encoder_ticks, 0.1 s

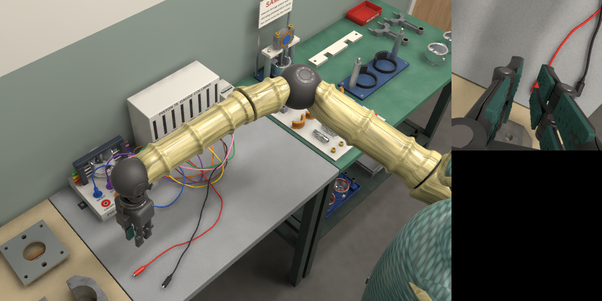R joints 107 0 82 80 -75 -84 -15, 716 279 107, 5 3 -100, -100 -4 -5, 20. Torso joints 470. Camera 131 654 1174, 41 -52 -75, -78 -63 0
3261,2053,2987,2959,1197,1097,1882,20,470

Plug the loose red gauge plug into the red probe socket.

3246,2051,2970,2993,1205,1107,2022,20,471
